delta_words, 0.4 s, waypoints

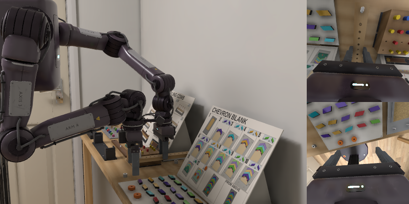R -68 407 1185, 0 100 0, 17 0 -99, 110. L 35 466 1480, 0 100 0, -31 1 95, 29. Base. Camera 531, 0 17 99, 100 1 0

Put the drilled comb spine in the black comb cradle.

R right 0 tipaway 0 L left 19 up 34 away 20 cw 6 close 29 B500500500
